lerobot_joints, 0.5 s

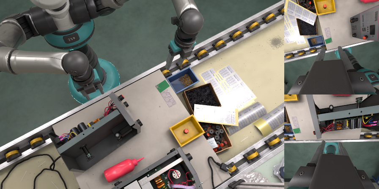R joints 127 12 -100 77 -56 94 -118, 404 24 358, 5 3 -100, 3 -100 -3, 44. L joints -26 129 35 76 130 -96 14, 402 343 370, 6 -13 -99, 5 -99 14, 44. Torso joints 140. Camera 748 79 1179, -32 12 -94, 36 93 0
{"right_j1.pos": 126.9, "right_j2.pos": 11.6, "right_j3.pos": -100.0, "right_j4.pos": 76.5, "right_j5.pos": -56.2, "right_j6.pos": 94.1, "right_j7.pos": -118.1, "right_grip.pos": 55, "left_j1.pos": -26.2, "left_j2.pos": 129.1, "left_j3.pos": 35.3, "left_j4.pos": 76.2, "left_j5.pos": 130.3, "left_j6.pos": -95.6, "left_j7.pos": 13.7, "left_grip.pos": 55, "t1.pos": 140.3}

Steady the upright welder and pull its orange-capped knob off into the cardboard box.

{"right_j1.pos": 127.2, "right_j2.pos": 12.9, "right_j3.pos": -98.4, "right_j4.pos": 81.7, "right_j5.pos": -60.1, "right_j6.pos": 87.3, "right_j7.pos": -117.6, "right_grip.pos": 55, "left_j1.pos": -22.2, "left_j2.pos": 114.3, "left_j3.pos": 35.0, "left_j4.pos": 94.5, "left_j5.pos": 133.8, "left_j6.pos": -79.6, "left_j7.pos": 26.7, "left_grip.pos": 55, "t1.pos": 140.3}
